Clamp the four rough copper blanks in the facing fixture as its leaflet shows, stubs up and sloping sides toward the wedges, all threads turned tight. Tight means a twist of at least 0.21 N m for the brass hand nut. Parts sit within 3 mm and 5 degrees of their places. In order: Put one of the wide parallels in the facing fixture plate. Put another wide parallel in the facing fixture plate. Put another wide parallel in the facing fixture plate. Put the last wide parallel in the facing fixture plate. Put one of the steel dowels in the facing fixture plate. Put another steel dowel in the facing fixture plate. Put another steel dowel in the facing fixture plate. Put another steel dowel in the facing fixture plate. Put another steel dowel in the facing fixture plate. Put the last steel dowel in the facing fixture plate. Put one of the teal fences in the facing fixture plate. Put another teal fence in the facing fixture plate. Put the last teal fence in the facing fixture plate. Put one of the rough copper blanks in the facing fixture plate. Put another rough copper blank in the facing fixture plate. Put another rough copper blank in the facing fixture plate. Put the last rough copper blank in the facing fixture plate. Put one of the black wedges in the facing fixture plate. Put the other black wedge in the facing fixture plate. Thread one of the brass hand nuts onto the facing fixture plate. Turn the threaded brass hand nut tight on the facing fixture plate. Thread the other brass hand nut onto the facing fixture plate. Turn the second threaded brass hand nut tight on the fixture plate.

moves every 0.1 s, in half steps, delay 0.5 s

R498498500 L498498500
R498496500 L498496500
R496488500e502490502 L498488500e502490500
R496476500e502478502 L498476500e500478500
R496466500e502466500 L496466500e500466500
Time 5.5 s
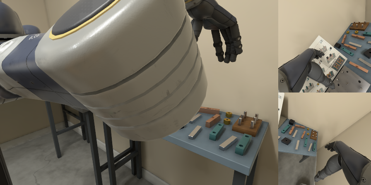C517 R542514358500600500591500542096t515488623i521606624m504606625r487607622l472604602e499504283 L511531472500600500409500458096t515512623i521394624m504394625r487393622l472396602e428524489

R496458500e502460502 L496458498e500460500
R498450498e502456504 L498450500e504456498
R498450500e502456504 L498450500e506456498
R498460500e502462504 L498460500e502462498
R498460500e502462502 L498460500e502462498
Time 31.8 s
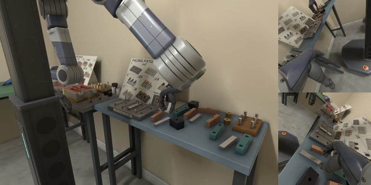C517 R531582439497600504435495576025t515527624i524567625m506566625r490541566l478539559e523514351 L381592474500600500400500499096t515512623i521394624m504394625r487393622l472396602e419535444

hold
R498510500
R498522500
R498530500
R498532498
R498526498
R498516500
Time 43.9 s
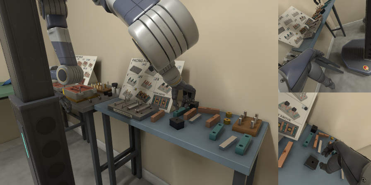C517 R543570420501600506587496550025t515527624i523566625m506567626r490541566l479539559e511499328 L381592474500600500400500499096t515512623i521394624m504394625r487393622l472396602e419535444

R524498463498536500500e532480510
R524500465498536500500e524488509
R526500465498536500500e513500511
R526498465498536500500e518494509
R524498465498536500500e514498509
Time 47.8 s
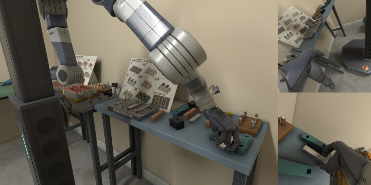C517 R572592382503600497561496421025t515527624i523566625m506567626r490541566l479539559e520510343 L381592474500600500400500499096t515512623i521394624m504394625r487393622l472396602e419535444

R496500500500498500500t502519493i499493496m499492495r500500497l501500497
Rt503526489i498489495m499488494
Rt503524491m499489495r500500497
Rr500500497l501500497
Rt502523491
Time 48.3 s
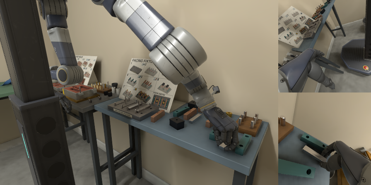C517 R572592382503600497561496421015t515531625i524560626m506561626r490541566l479539559e520510343 L381592474500600500400500499096t515512623i521394624m504394625r487393622l472396602e419535444

Rr499500497
Rr499500497l500500498
hold
Rr500501497l500501498e476520505
Re456538508
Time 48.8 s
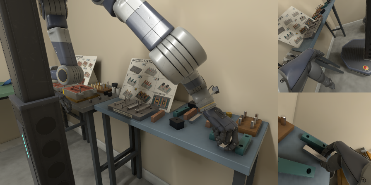C517 R572592382502600497562496421013t515533624i524561625m506561625r491540561l479539555e520510343 L381592474500600500400500499096t515512623i521394624m504394625r487393622l472396602e419535444

R498498500e451542511
R498494500i498488496r500501499l500501499e459534512
R498486500e484512503
R498474500e504492492
R498460500r499501499l500501500e509486486
R498448500e505486486
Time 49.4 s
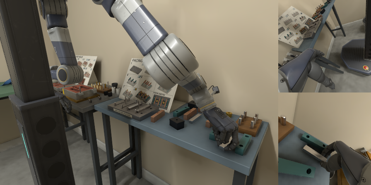C517 R572592382502600497562496421012t515533624i524561625m506561625r490541557l479540552e515514343 L381592474500600500400500499096t515512623i521394624m504394625r487393622l472396602e419535444

R492434508e505486486
R485426519500498498500e507486490
R468434542502498498500e508498504
R454448564502496498500e511510521
R444470577502496498500e512522535
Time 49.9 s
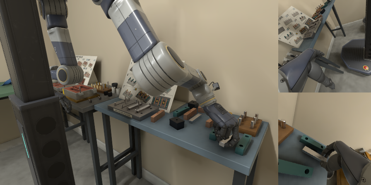C517 R572587382502600497562496421012t515533624i524561625m506560625r490542556l478541551e511516343 L381592474500600500400500499096t515512623i521394624m504394625r487393622l472396602e419535444

R437488581502498498500e509530547
R435498581502496496500e505534552
R434500578e503534556
R432498576502496498500
R434498572502496498500e458550566
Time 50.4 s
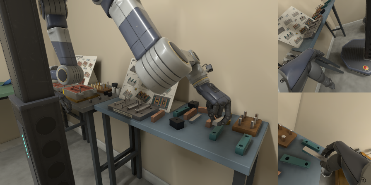C517 R566570391504600498563496422012t515533624i524561625m506560625r489542556l478542551e513515343 L381592474500600500400500499096t515512623i521394624m504394625r487393622l472396602e419535444

R445500559e404566569
R453498546502498498500e397554560
R458496540e421534550
R453498548502498498500e429524552
R441500561502496496500e410520565
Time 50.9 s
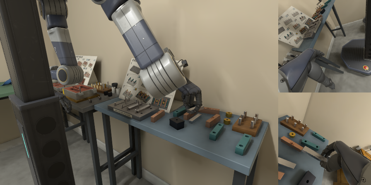C517 R549569413506600499565496424012t515533624i524561625m506560625r489542556l478542551e514524358 L381592474500600500400500499096t515512623i521394624m504394625r487393622l472396602e419535444

R428500568502496496500e380512576
R422498568502496498500i498487495m500490496r500501500e370498577
R422496568502496496500e380482570
R422498566502496496500e391470560
R422498562504496496500e399460555
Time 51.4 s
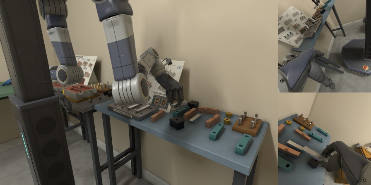C517 R535569427507600501567496426012t515533624i524561625m506560625r489542556l478542551e491536375 L380592474500600500400500499096t515512623i521394624m504394625r487393622l472396602e419535444

R421498560e405452549
R419498558502498498500e411444547
R417498558504496496500e430448538
R415500557
R417502556504496498500
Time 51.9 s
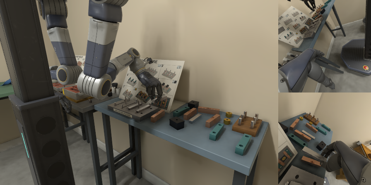C517 R515569446509600502570496428012t515533624i524560625m506561625r490543556l478542551e458534395 L380592474500600500400500499096t515512623i521394624m504394625r487393622l472396602e419535444

R423516548504496498500
R430540540502496498500
R450554529
R477554513502498500500
R494542502
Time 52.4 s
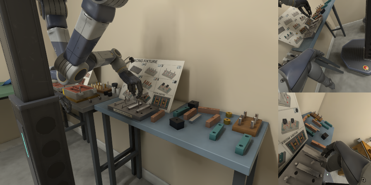C517 R492569463511599505572496430012t515533624i524560625m506561625r490543556l478542551e437521407 L380592474500600500400500499096t515512623i521394624m504394625r487393622l472396602e419535444

R498524498
R500510498
R500504496
R500502496
hold
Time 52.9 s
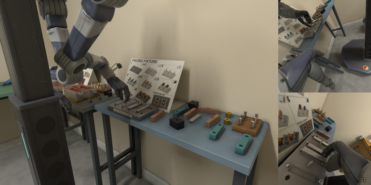C517 R476580474512599506574495433012t515533624i524560625m506561625r490543556l478542551e436517413 L380592474500600500400500499096t515512623i521394624m504394625r487393622l472396602e419535444

Rt504523491
hold
hold
hold
Ri497486494
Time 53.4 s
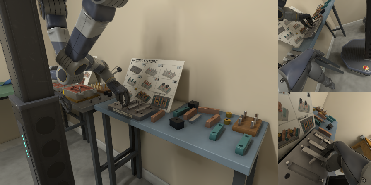C517 R476584474512599507574496433012t515533624i524560625m506561625r490543556l478542551e437517414 L380592474500600500400500499096t515512623i521394624m504394625r487393622l472396602e419535444

hold
hold
hold
hold
R502498496
hold
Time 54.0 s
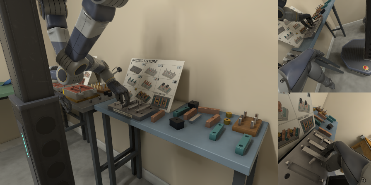C517 R476584474512599507574496433012t515533624i524560625m506560625r490543556l478542551e437517414 L380592474500600500400500499096t515512623i521394624m504394625r487393622l472396602e419535444

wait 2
R504500498496502504500
R506502496493502510500
R504504496496502508500
R500504498
R496502500
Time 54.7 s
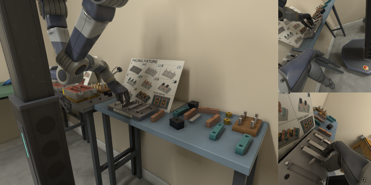C517 R476584473512599507574496433012t515533624i524560625m506560625r490543556l478542551e437517414 L380592474500600500400500499096t515512623i521394624m504394625r487393622l472396602e419535444

R496500502500500500500
hold
R502498500m500491497
R504498500
R504500500502500498500
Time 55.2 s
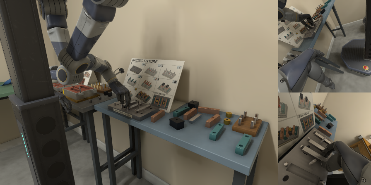C517 R477586473507600503573497432012t515533624i524560625m506560625r490543556l478542551e437517416 L380592474500600500400500499096t515512623i521394624m504394625r487393622l472396602e419535444

R502502498504498496500
R502502496504498496500
R500502498504500496500
R498502500504504498500
R500500498502502498500
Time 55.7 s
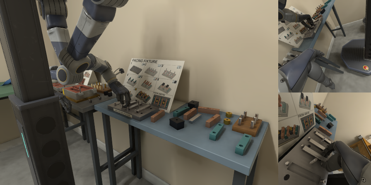C517 R477586474507600502573496432012t515533624i524560625m507560625r490543556l478542551e438516417 L380592474500600500400500499096t515512623i521394624m504394625r487393622l472396602e419535444

R500502498
R500502498502498500500
hold
hold
R500504498500500500500t503518494i498490497m499493498
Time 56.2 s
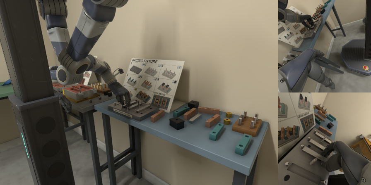C517 R477587474510599505572496431012t515533624i524560625m507561625r490543556l478542551e438517416 L380592474500600500400500499096t515512623i521394624m504394625r487393622l472396602e419535444

Rt501506498i499497499m500498499
Rt500499500i500501500m500501500
Rt500498500i500502500m500502500
Rt500496500i500503500m500503500
Rt500495500i500504500m500504500
Rt500494501i500504500m500505501r500498503l501498502
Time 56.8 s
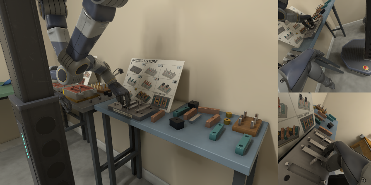C517 R477587474510599505573496432013t515533624i523561625m507560625r490543556l478542551e438517415 L380592474500600500400500499096t515512623i521394624m504394625r487393622l472396602e419535444

Rt500494501i500502500m500505501r500499503l500499503
Rt500494501m499505501r500498507l501498506
Rt501494501
R500502498t501494501r500500504l500500503
R500496496r500500502l500500502
R500486496r500500502l500500502
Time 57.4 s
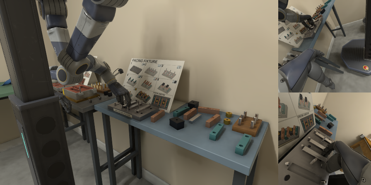C517 R477587474510599506573497432021t515530624i524566625m507565625r490542558l478541552e438517415 L380592474500600500400500499096t515512623i521394624m504394625r487393622l472396602e419535444

R500470496t499500500m500499500
R502454498t499503500m500498500
R500442498
R500436498
R500442496e492494496
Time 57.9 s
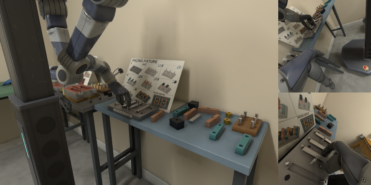C517 R477586474510599506573497432029t516524625i524567625m506569625r490541564l478540558e437517415 L380592474500600500400500499096t515512623i521394624m504394625r487393622l472396602e419535444

R500454496
R502476498
R500492498
hold
hold
